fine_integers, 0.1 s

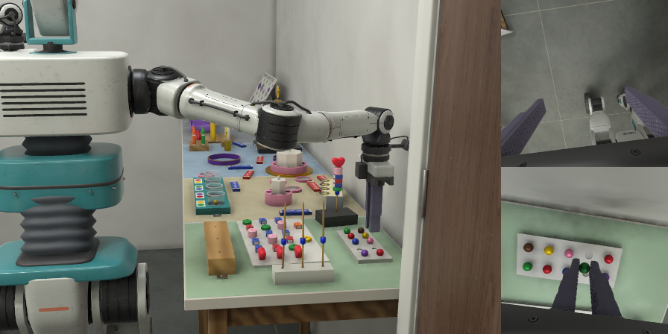R -3 -736 69, 0 -1 -100, -100 1 0, 17. L 406 172 312, 0 0 -100, 0 -100 0, 128. Base. Camera -1308 -262 556, 96 -13 -24, -13 -99 0
-269,-73614,6930,22062,-22266,94,1682,40603,17176,31180,31408,38,0,12800,0,0,0

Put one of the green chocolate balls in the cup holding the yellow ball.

2618,-70872,9430,22063,-22285,53,1382,40605,17180,31164,31405,35,3,12800,24,0,0
